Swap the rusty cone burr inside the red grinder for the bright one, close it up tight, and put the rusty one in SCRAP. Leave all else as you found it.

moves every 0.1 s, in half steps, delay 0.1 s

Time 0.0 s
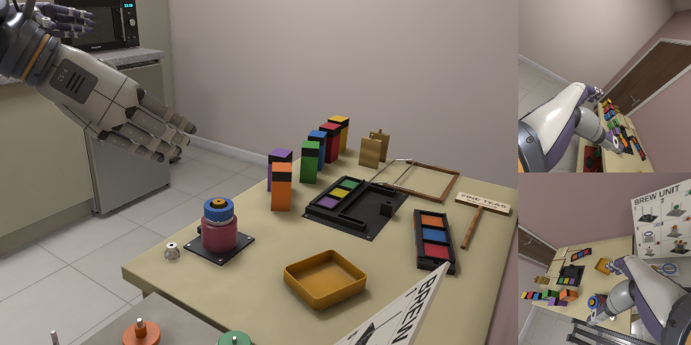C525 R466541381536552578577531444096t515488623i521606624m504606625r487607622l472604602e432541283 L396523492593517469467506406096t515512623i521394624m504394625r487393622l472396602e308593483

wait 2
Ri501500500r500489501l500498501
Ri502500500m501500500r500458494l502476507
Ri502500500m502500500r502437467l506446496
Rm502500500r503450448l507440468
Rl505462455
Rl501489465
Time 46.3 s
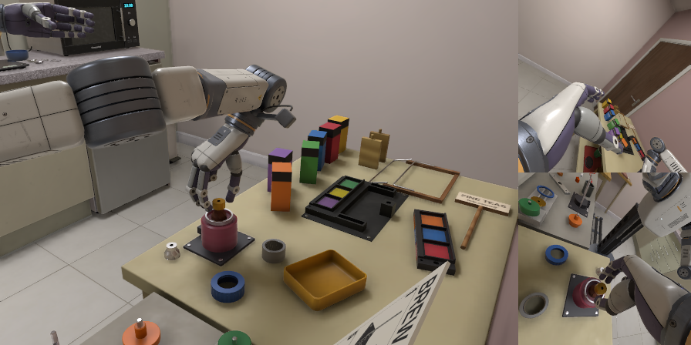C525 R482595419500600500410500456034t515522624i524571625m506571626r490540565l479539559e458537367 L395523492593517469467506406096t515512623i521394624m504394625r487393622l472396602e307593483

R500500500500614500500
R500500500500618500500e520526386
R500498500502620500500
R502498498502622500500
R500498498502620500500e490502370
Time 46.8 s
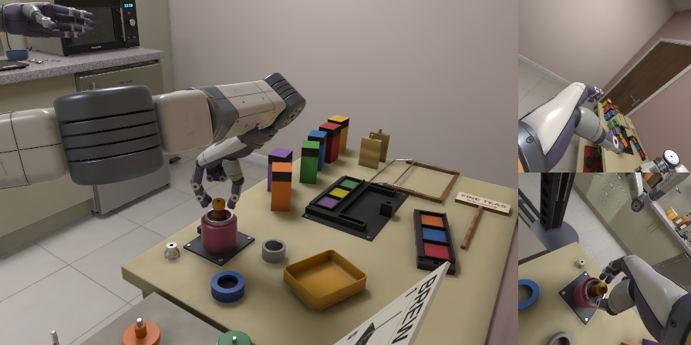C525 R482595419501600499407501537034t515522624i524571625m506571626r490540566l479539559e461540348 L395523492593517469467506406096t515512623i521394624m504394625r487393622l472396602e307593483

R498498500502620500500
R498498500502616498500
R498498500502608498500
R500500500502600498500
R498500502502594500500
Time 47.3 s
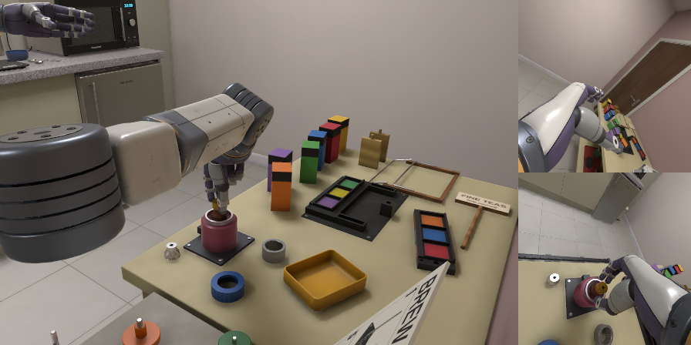C525 R482595418500600499484501599034t515522624i523571625m506571626r490540566l479539559e457542319 L395523492593517469467506406096t515512623i521394624m504394625r487393622l472396602e307593483

R498500502502592500500
R498500502502592500500e496512486
R500498502502594500500
R502500500500598500500
R502500500500604500500
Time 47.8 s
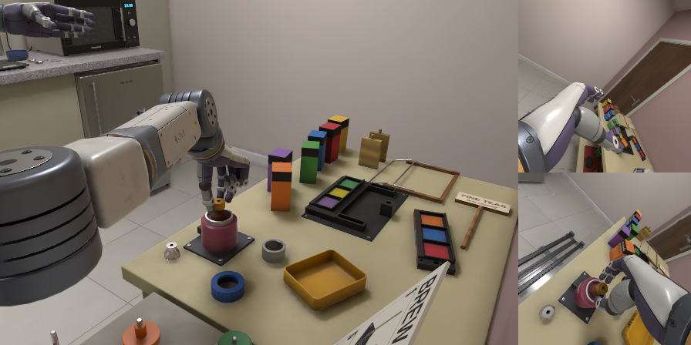C525 R482595419500600500555500583034t515522624i523571625m506571626r490540566l479539559e456543317 L395523492593517469467506406096t515512623i521394624m504394625r487393622l472396602e307593483

R500500502500610500500
R500500502500616500500
R502500502498620500500e516460604
R502500500498622500500
R502500500498624500500e504462620
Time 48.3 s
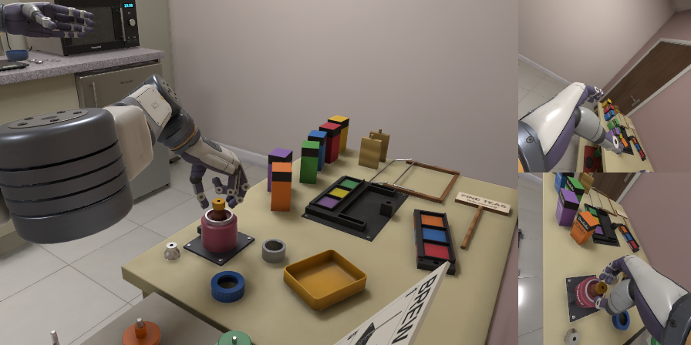C525 R482595419499600501600501508034t515522624i523571625m506571626r490540566l479539559e460536336 L396523492593517469467506406096t515512623i521394624m504394625r487393622l472396602e307593483

R500500500498622500500
R500500500498622500500t500504500i500495500m501495500
R498502500498620502500e490492602
R500502500498620502500t500504500i500495500m500494500e484486592
R500500502498610500500t500504500i500495500m500494500e483486578
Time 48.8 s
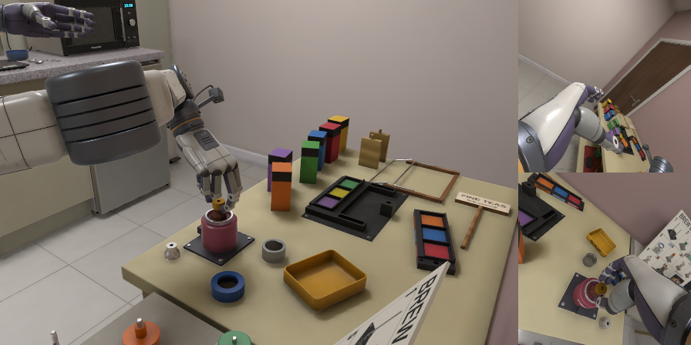C525 R482595419500600501562501422026t515526624i524567625m507567626r490540566l479539559e459532359 L396523492593517469467506406096t515512623i521394624m504394625r487393622l472396602e307593483

R500498500498596500500i500495500m500494500e485492562
R500498500500574500500t500503500i500495500m500494500
R500498500500552500500t501500500i500499500m500498499
R500500500500518500500t501507499i500497499m500496498
R500500500500484500500t502514496i499494497m499494496r500500497l500500498
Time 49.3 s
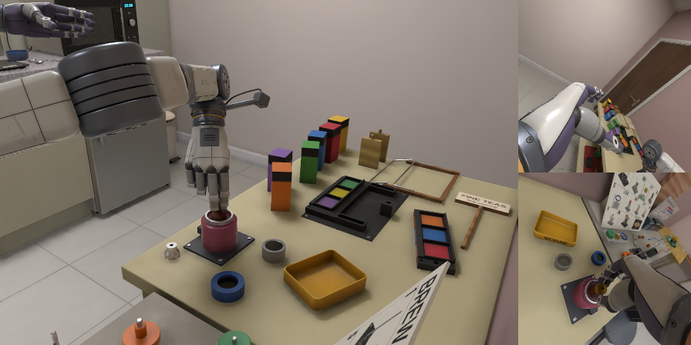C525 R482595419500600500505500400020t514527624i524562626m507562626r490540566l479539559e457532368 L396523492593517469467506406096t515512623i521394624m504394625r487393622l472396602e307593483

R500500500500450500500i499494498l501500497
R500500500500428500500t502513496i499493498m499492497r500500497e503480466
R500498500500406500500r500500497l501501497
R500498500500390500500t501513497i499492498
R500498500500382500500t501514496r500500497l500500498
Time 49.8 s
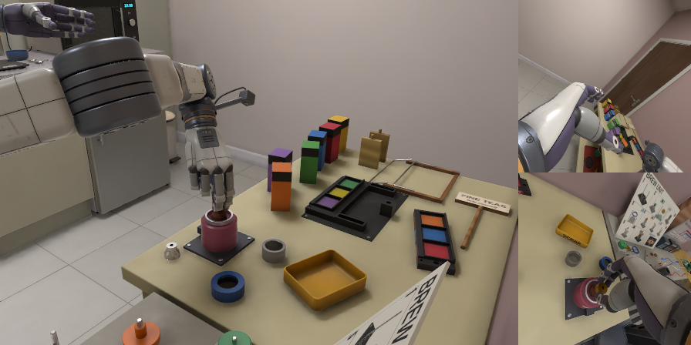C525 R482595419500600500543500410017t515530624i524562625m506561625r490540562l479539556e458529363 L395523492593517469467506406096t515512623i521394624m504394625r487393622l472396602e307593483

R500498500500380500500t501516495i498491497m500492497r500501497l500500498
R500500500500380500500t501518494i498491497m500491496l500500498
R498500500500380500500r500501497l500501498
R498498500500380500500
R498498498500380500500
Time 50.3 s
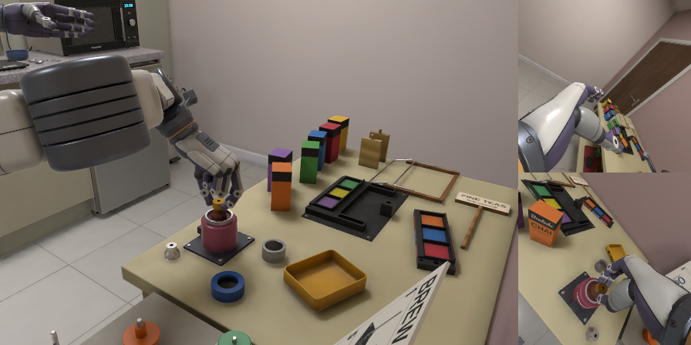C525 R482595419500600500600500493016t515530624i524561625m506561625r490541557l479540552e460533335 L395523492593517469467506406096t515512623i521394624m504394625r487393622l472396602e307593483

R500498498500382500500i498490497r500501499l500501499
R498498498500384500500
R500498500502390502500
R500500500502398502500
R500498500502404502500
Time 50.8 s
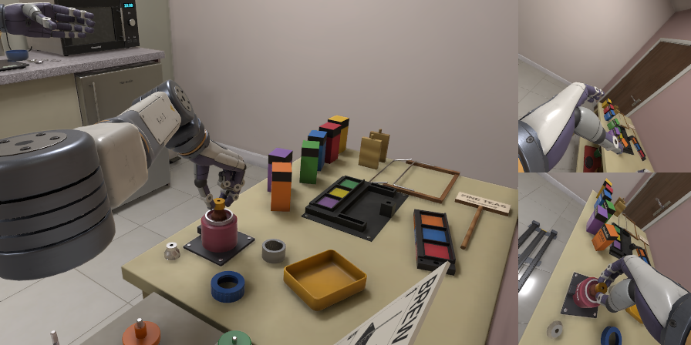C525 R482595419501600499571500571016t515531624i524562626m506561625r490542556l478541551e457542319 L396524492593517469467506406096t515512623i521394624m504394625r487393622l472396602e307593483

R500498498500406500500
R500498498500406500500
R500498500500404500500
R500498500500402502500e517508548
R500498500500394502500
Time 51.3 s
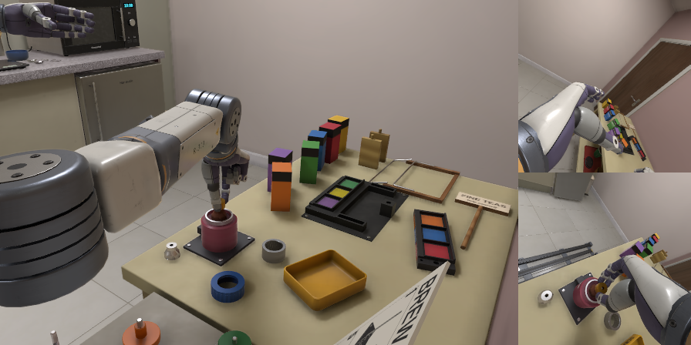C525 R482595419501600500502500600016t514530624i523562626m506561625r490542556l478541551e457545318 L396524492593517469467506406096t515512623i521394624m504394625r487393622l472396602e307593483

R500500500500386502500
R500498500500380500500
R500498500500378500500
R500498500500380500500e508492624
R498500500498380500500
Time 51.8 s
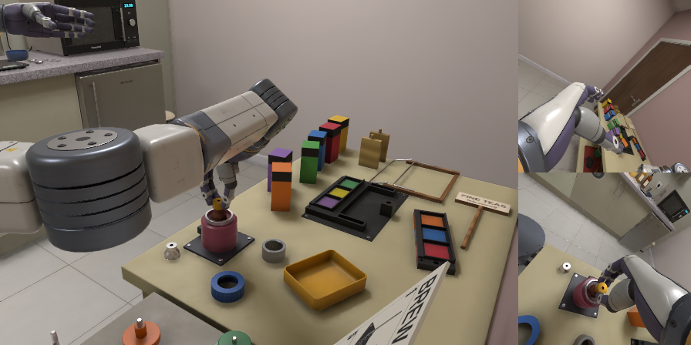C525 R482595419500600501416500555016t514530624i523562626m506561625r490542556l478541551e462546343 L396524492593517469467506406096t515512623i521394624m504394625r487393622l472396602e307593483

R498498500498380498500e492484622
R498498500498380498500
R500498500498386498500e480470596
R500500500498398500500e475452578
R500498500498414498500t501511497i499494498m500495498r500501500e475440560
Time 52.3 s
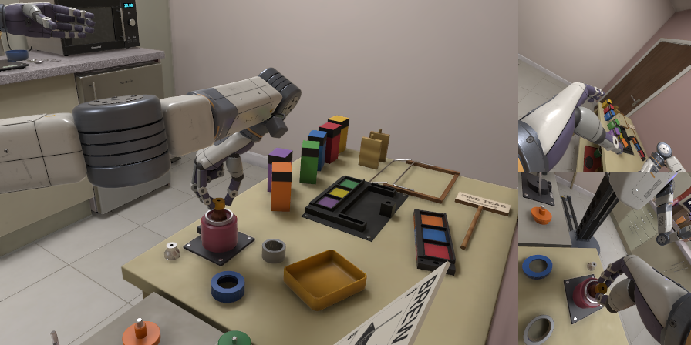C525 R482595419500600501404500473016t514530624i523561625m506560625r490542556l478541551e460543363 L396524492593517469467506406096t515512623i521394624m504394625r487393622l472396602e307593483

R500498500500434498500t500502500i500499500m500499500r500501500e481454536
R500498500500456498500t500498500i500502500m500502500r500499500
R500498498500476498500t499497500i500504500m500504500r500499500
Rt499493500i500509500m500510500r500499501l500499501
R502500500t499492500i500509500m500509500r500500504l501498503
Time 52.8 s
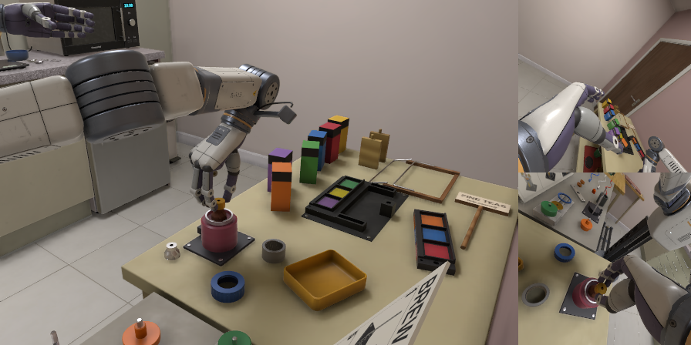C525 R482594419500600501428500430021t515527624i524563626m506563625r490542556l478541551e457535372 L396523492593517469467506406096t515512623i521394624m504394625r487393622l472396602e307593483

Rt500497500i500505500r500499503l501499505
Rr500499506
Rl500500502
R500500500500512500500r500500504l500500502
R500500500500528500500e502500496
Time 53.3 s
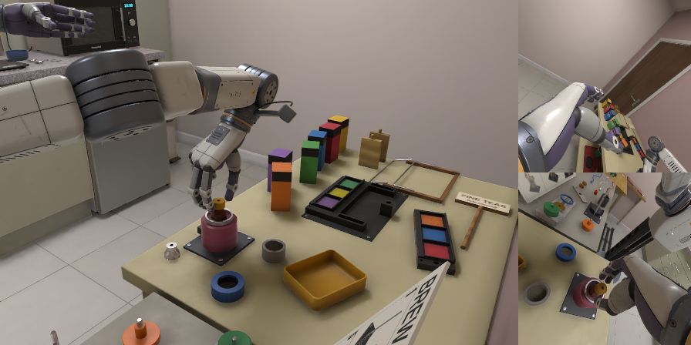C525 R482594419500600500429500430035t514522624i524571626m506572625r491540563l479540556e457535372 L396523492593517469467506406096t515512623i521394624m504394625r487393622l472396602e307593483

R500500498500550500500r500500502l500500502
R500500498500570500500l500500502
R500500500500592500500
R500500500500606500500
R500500498500616502500
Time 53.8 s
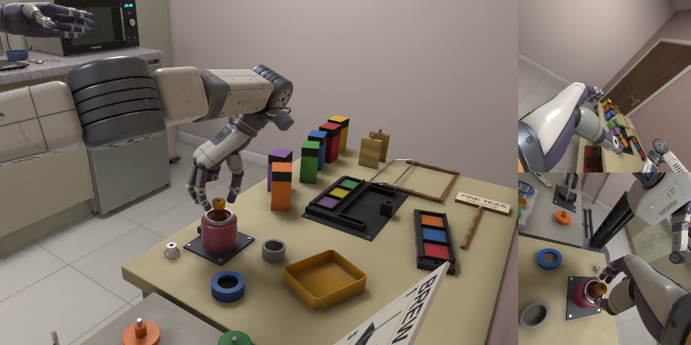C525 R482595419501600500403501475035t514522624i524571626m506572625r491540566l478539559e459537363 L395523492593517469467506406096t515512623i521394624m504394625r487393622l472396602e307593483

R500500498502618500500e518518380
R500498498502620500500
R500498500502622500500
R500498500502622500500e490504374
R500500500502620500500
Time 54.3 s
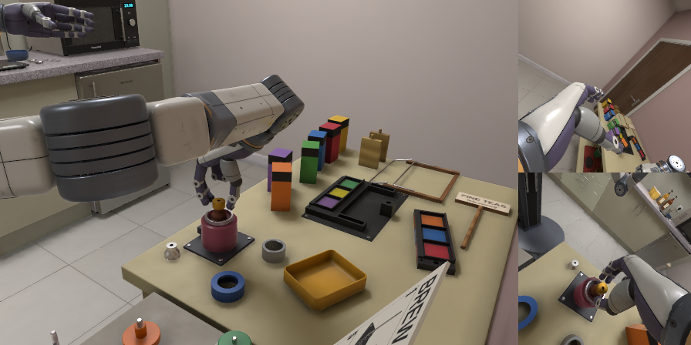C525 R482595419500600499418501557035t514522624i524571626m506572625r491540566l478539559e461539341 L396523492593517469467506406096t515512623i521394624m504394625r487393622l472396602e307593483

R498500500502614498500
R498500500502606498500e480506418
R498498500502600498500
R498498502502596500500
R498500502502592500500e493518472
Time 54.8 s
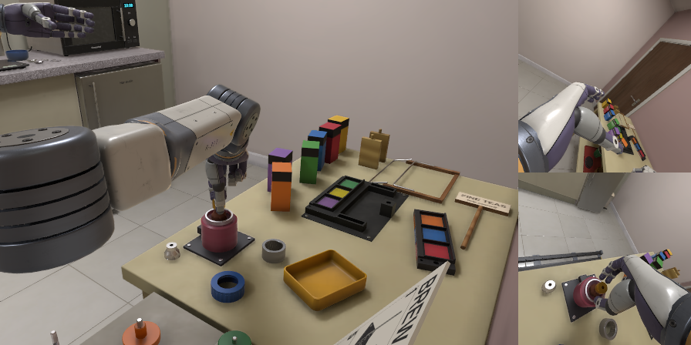C525 R482595419501600499502501600035t514522624i524571626m506572625r491540566l478539559e456541317 L395523492593517469467506406096t515512623i521394624m504394625r487393622l472396602e307593483

R500500502502592500500
R502502500500594500500
R502498500500598500500
R500498502500606500500
R500500502500612500500
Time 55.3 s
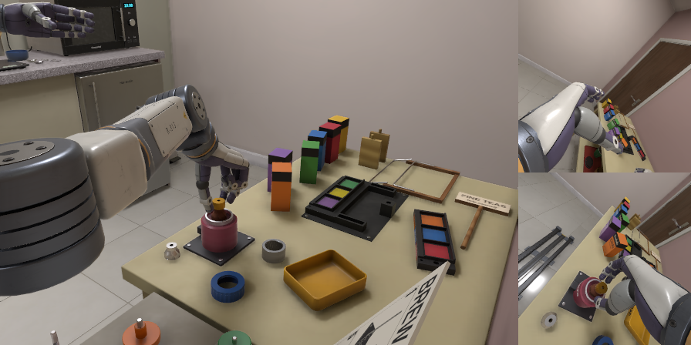C525 R482595419500600500564500576035t514522624i524571626m506572625r491540566l478539559e456541317 L396523492593517469467506406096t515512623i521394624m504394625r487393622l472396602e307593483

R502500502500616500500
R502500500500620500500
R502500500498622500500e508462616
R500500500498622500500
R500500500498622500500
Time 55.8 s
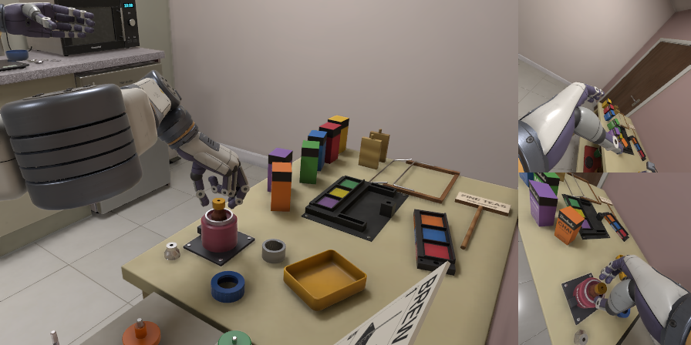C525 R482594419500600501599500484035t514522624i524571626m506572625r491540566l478539559e460533342 L396523492593517469467506406096t515512623i521394624m504394625r487393622l472396602e308593483

R500502500498622500500t501505500i500494500m501495500e494490608
R500502500498622502500
R498502500498618502500i500494500m500495500e486494590
R498500500498608502500t500504500i500493500m500495500e485496572
R500498502500592500500i500494500m500495500
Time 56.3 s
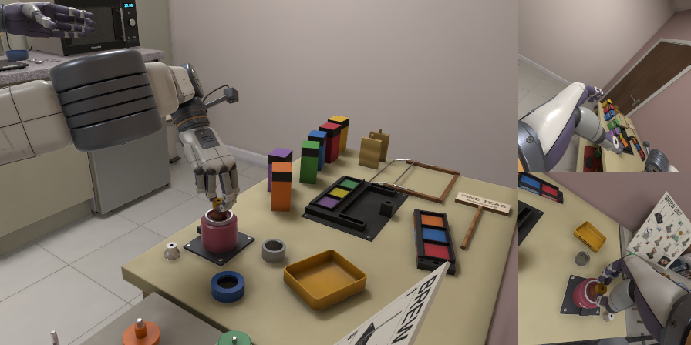C525 R482595419500600500551500414025t515527624i524565626m507567625r491540566l478539559e459532360 L396523492593517469467506406096t515512623i521394624m504394625r487393622l472396602e307593483

R500498500500570500500t500504500i500493499m500495500e489496538
R500500500500546500500t500499500i500499499m500494500
R500500500500510500500t501505499i499495499m500498499
R500500502500476500500t502513497i498492498m500496498r499500498l501500498e498488494
R500500500500446500500t502515496i498491497m499495497r499500497
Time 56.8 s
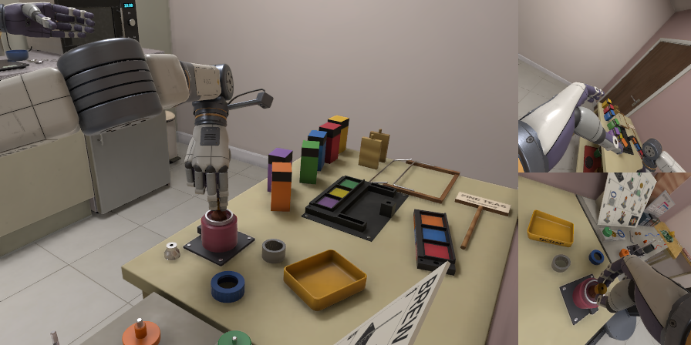C525 R482595419500600500505500400019t514528624i524561626m507562626r491540566l478539559e457530368 L396523492593517469467506406096t515512623i521394624m504394625r487393622l472396602e307593483

R500500500500424500500t502513496l501500497
R500500500500402500500r500500497
R500500500500388500500r500500497l500500498
R500498500500382500500t501514496i499490497m500494497l500500498
R498498500500380500500t502516495i498489497r500501497l500501498
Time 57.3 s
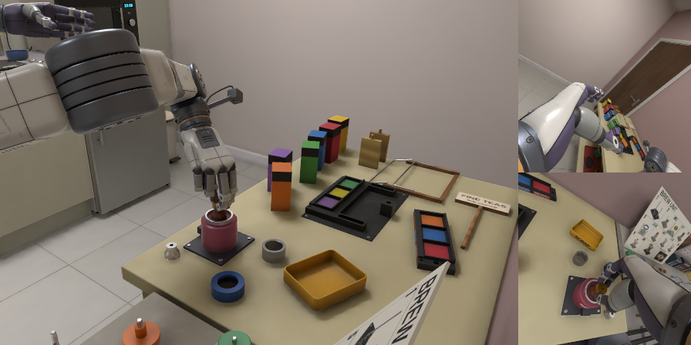C525 R482595419500600500569500428017t515529624i524561626m506561625r490540561l479540555e458528355 L395523492593517469467506406096t515512623i521394624m504394625r487393622l472396602e307593483

R498500500500380500500t502518495m500493497l500501498
R498498500500378500500i498489496r500501497l500501498
R500498500502380500500l500501498
R500498498502380500500i498488496r500501498l500501498
R500498498502382500500
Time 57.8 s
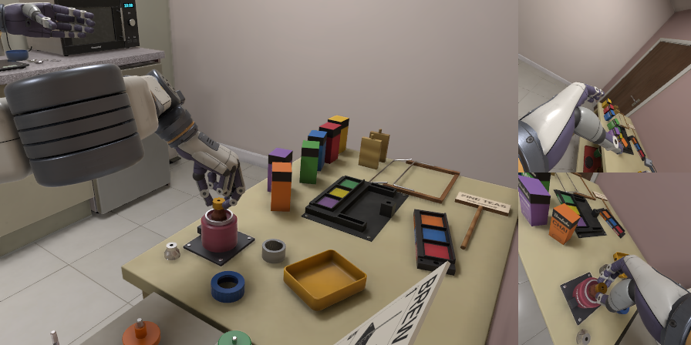C525 R482595419500600500599500516016t514530624i524561626m506561625r490541557l478541552e459535329 L396523492593517469467506406096t515512623i521394624m504394625r487393622l472396602e307593483

R498498498500384500500
R500498500500390500500r500501499
R500500500500400502500
R500498500502404502500
R500498500502406502500
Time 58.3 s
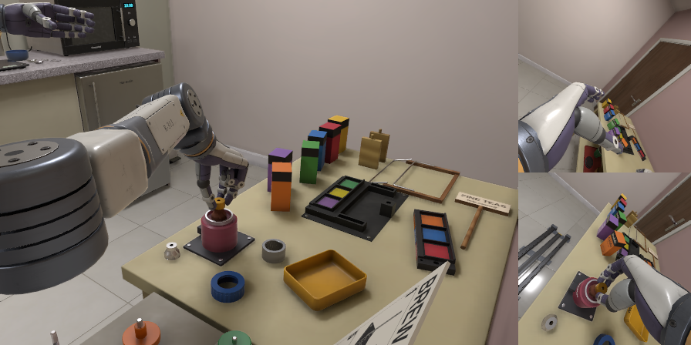C525 R482595419500600499549501587016t514530624i524561626m506562625r490542556l478542551e456543316 L396523492593517469467506406096t515512623i521394624m504394625r487393622l472396602e307593483

R500498498502406500500
R500498500500406500500
R500498500500402500500e517510548
R500500500500396500500
R500500500500388500500
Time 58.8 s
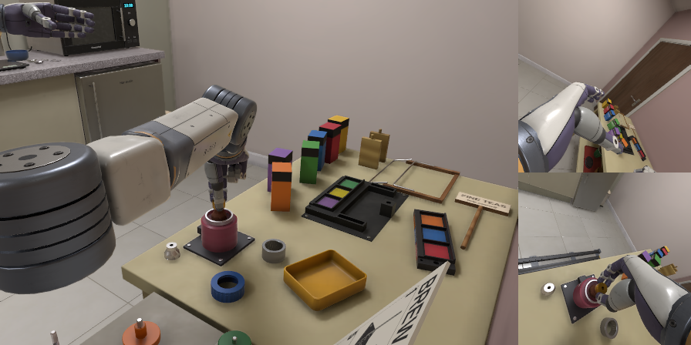C525 R482594419500600500475500597016t514530624i524561626m506562625r490543556l478542551e459545324 L396523492593517469467506406096t515512623i521394624m504394625r487393622l472396602e307593483

R500498500500380500500e518492606
R500500500500378500500
R500498500500378500500
R500498500500378500500e498492626
R500498500500378498500
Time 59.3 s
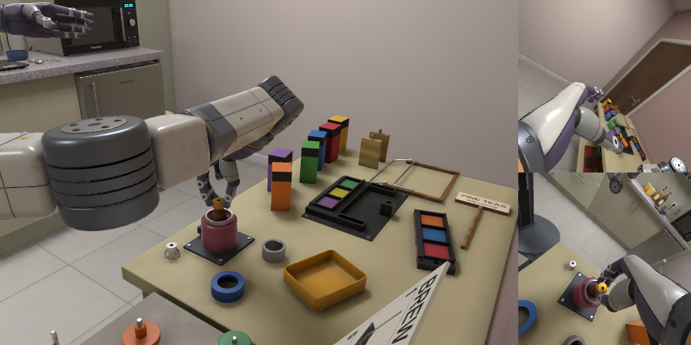C525 R482594419500600500407500536016t514530624i524561626m506561625r490543556l478542551e462545350 L396524492593517469467506406096t515512623i521394624m504394625r487393622l472396602e308593483

R500498500498378498500e482482610
R498498500498386498500e478466594
R500496500498398498500e475446576
R500494500498416498500e475444554
R500492498498438498500e479454536
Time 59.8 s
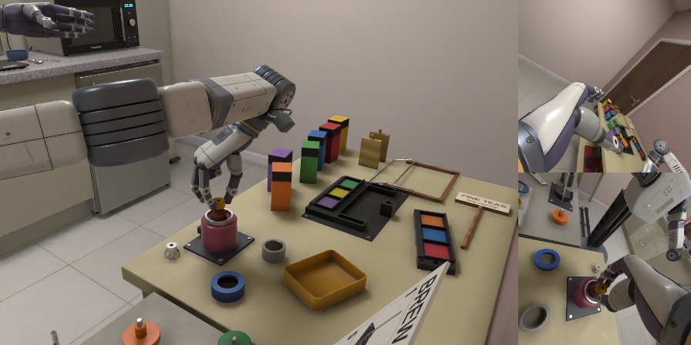C525 R482594419499600501411500455016t515530624i524561626m506561625r490543556l478542551e459539368 L396523492593517469467506406096t515512623i521394624m504394625r487393622l472396602e308593483

R500490498498460498500e488470522
R500492498500480498500
hold
hold
R500496500t501513496i498491497m500495498
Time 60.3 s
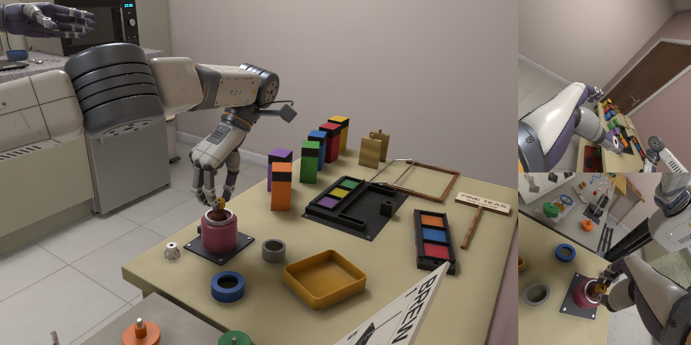C525 R482594419500600500429500430016t515530624i524561626m506561625r490543556l478542551e456533372 L396523492593517469467506406096t515512623i521394624m504394625r487393622l472396602e307593483

R500500500t500504499i499497499m500498499
R500500500500506500500t500499500i500501500m500501500
R500500500500516500500t500497500i500503500m500503500
R500500500500534500500t501495500i500505500m500505500
R500502500500554500500t501492500i500511499m500509500r500500503l501498504
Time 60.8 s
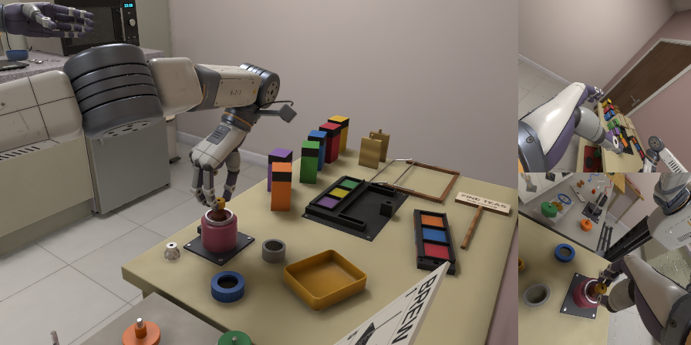C525 R482594419500600500424500435022t514527624i524564626m506564625r490543556l478542551e457534372 L395523492593517469467506406096t515512623i521394624m504394625r487393622l472396602e307593483

R500502498500582500500t501495500i500508499m500507500r500499504l500499503
R500502498500606500500t500498500i499504499r500498507l501498506
R500500498500620500500r500499504l500500503e524520400
R500500498502622500500r500500504l500500503
R500500498502624500500r500500502l500500502
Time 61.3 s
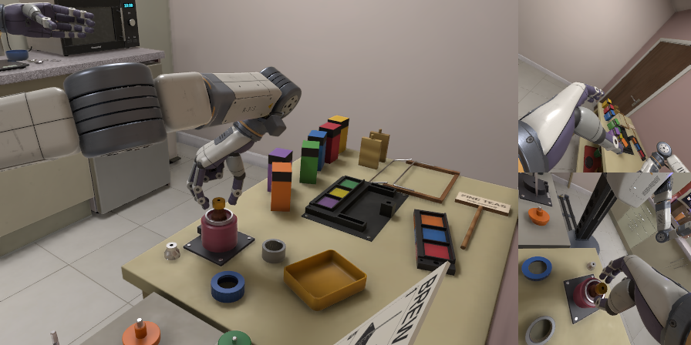C525 R482594419501600500400501494035t515522624i524572625m506572625r490541562l479540557e460537361 L396524492593517469467506406096t515512623i521394624m504394625r487393622l472396602e307593483

R500498500502624500500m500499500r500500502l501499503
R498498500502626500500r500500502l500500501
R498498500502624500500l500500501
R498500500502616500500r500499501
R500500500502610500500
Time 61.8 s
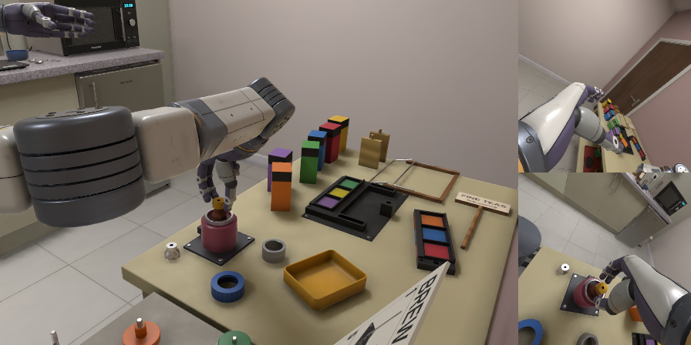C525 R482594419500600499441501581035t515522624i523572625m506571625r490541565l478539559e460540331 L395523492593517469467506406096t515512623i521394624m504394625r487393622l472396602e307593483

R500500502502602500500
R498500502502596500500
R498498502502592500500
R498500500502594500500
R500500500500594498500
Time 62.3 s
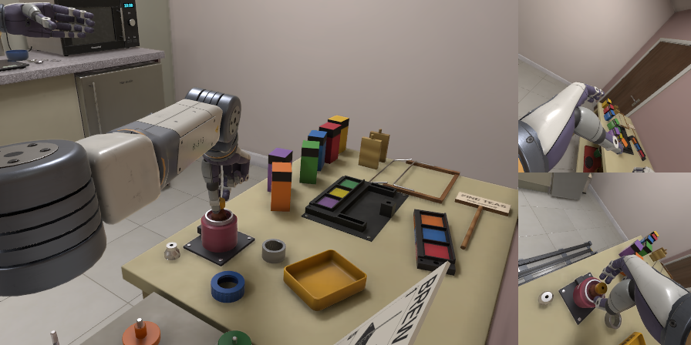C525 R482594419500600500526500597035t515522624i523572625m506571625r490540566l478539560e456543316 L395523492593517469467506406096t515512623i521394624m504394625r487393622l472396602e307593483

R500500500500600500500
R502500502500604500500
R502500502500612500500
R502500502500618500500
R500500502500622500500e514454606
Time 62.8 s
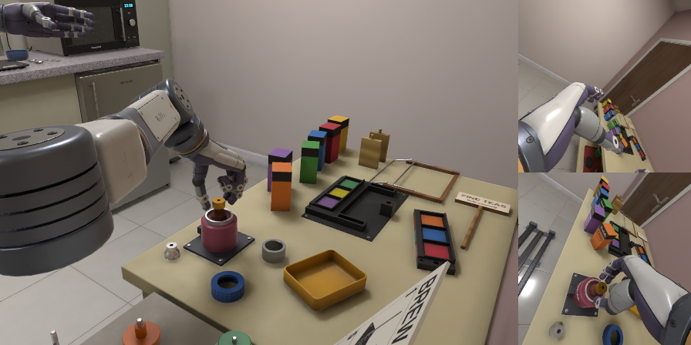C525 R482594419499600500584500554035t515522624i523572625m506571625r490540566l478539560e458540322 L395523492593517469467506406096t515512623i521394624m504394625r487393622l472396602e307593483

R500500502498624500500
R500500500498624500500
R500500500498626500500e498478618
R500500500498626500500t500505500i500496500m500495500
R500500500498624502500e490496604
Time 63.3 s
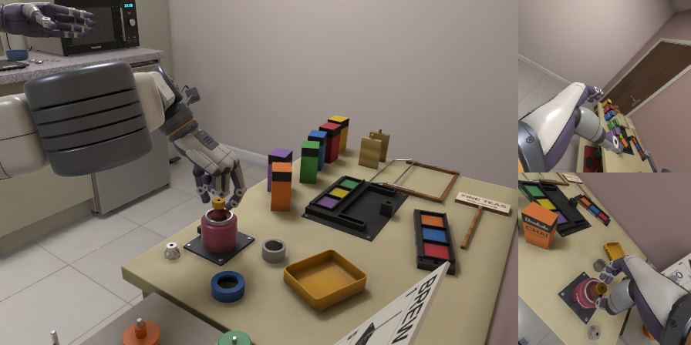C525 R482594419501600501587500450034t515522624i523572625m506571625r490540566l478539560e460531351 L396523492593517469467506406096t515512623i521394624m504394625r487393622l472396602e308593483

R498502500498622502500t500505500i500496500m500495500e488502590
R500502500498610502500t500504500i500496500m500495500e485496576
R500500500498594500500t500504500i500496500m500495500
R500498500500572500500t500499500i500496500m500495500e489496540
R500500500500548500500t500499500i500496500m500494500e490490524
